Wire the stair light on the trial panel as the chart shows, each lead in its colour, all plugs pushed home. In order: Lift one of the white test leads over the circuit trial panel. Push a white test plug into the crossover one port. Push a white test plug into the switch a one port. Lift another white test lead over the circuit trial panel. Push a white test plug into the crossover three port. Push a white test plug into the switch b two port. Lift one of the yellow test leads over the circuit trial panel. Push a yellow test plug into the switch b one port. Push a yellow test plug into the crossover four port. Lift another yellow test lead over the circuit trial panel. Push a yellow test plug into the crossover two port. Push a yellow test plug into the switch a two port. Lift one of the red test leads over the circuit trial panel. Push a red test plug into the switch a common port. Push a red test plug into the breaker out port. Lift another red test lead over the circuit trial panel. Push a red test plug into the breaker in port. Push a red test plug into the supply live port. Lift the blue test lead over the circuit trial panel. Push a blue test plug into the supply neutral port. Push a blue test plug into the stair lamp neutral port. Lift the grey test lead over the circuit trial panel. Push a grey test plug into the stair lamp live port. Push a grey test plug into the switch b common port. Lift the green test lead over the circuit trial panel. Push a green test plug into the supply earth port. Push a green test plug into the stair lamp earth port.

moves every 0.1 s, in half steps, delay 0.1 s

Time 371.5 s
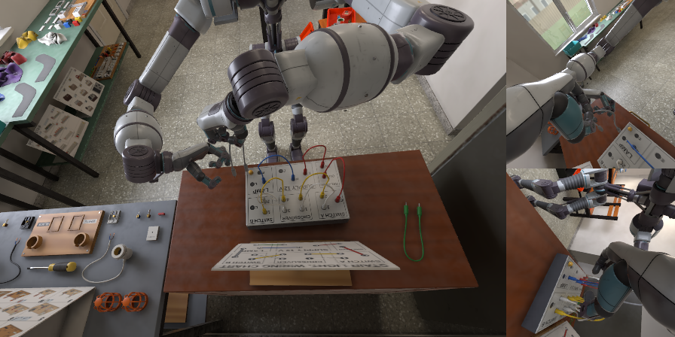C560 R450660333577552463540505591027t524525633i525591635m508554593e358654425 L463619334499600500595501469000t524450634i528435636m509444579e583594372

hold
hold
hold
hold
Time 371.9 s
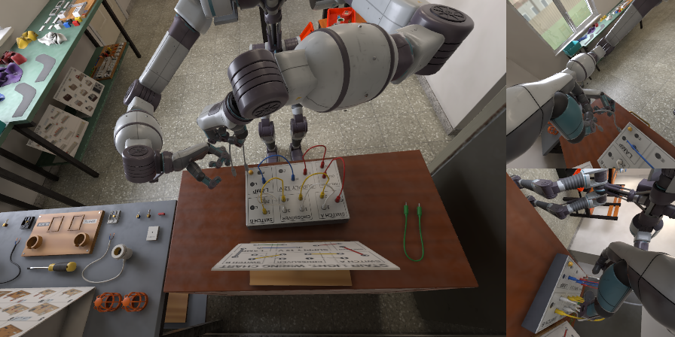C560 R450660333577552463540505591027t524525633i525591635m508554593e358654425 L463619334499600500595501469000t524450634i528435636m509444579e583594372

R502498492498486500500
R502498482498472500500
R507498476500464500500
R507500476500466502500
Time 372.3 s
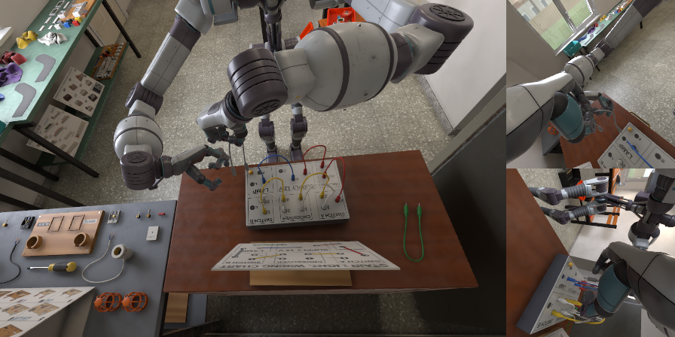C560 R450659332581551473528506596027t524525633i525591635m508554593e362654420 L463619334499600500595501469000t524450634i528435636m509444579e583594372

R506500486500478502500
hold
hold
hold
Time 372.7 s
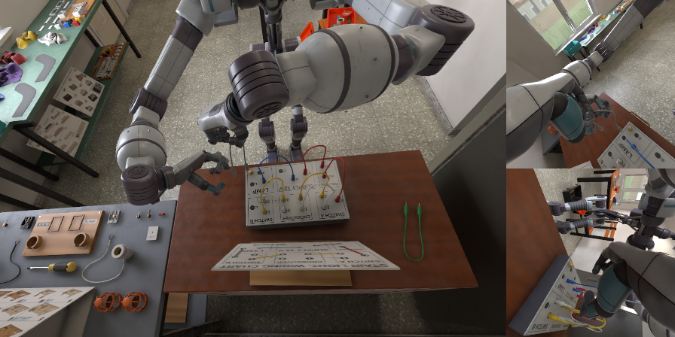C560 R451660330584552484516506599027t524525633i525591635m508554593e369653412 L463619334499600500595501469000t524450634i528435636m509444579e583594372

hold
R500500498
hold
hold
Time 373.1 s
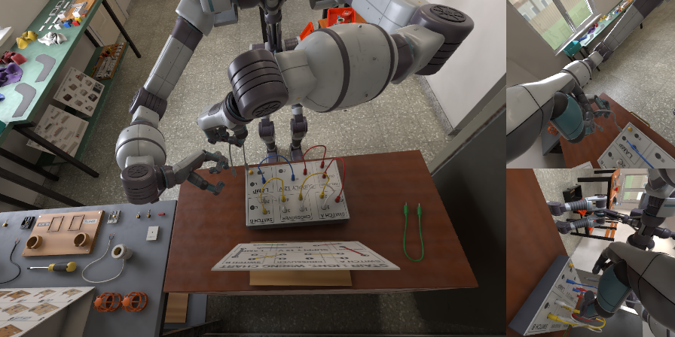C560 R451659330584552484516506599027t524525633i525591635m508554593e368653412 L463619334499600500595501469000t524450634i528435636m509444579e583594372

R514500510498508500500t500502500i500498500
R528502523498516500500t500505500i500495500
R541504535498522500500t500505500e471516547
R551504541498526498500t500504500i501495500e469516553
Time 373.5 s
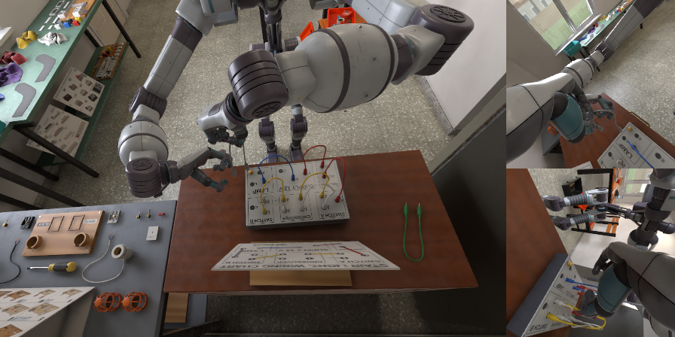C560 R455660332582552477523507597022t524528633i525588635m508554593e367654414 L463619334499600500595501469000t524450634i528435636m509444579e583594372

R559506537498526498500i501495500
R559504527498524498500t500502500i501495500
R552502511t500502500i500495500
R538500497500506498500t500503500i500495500
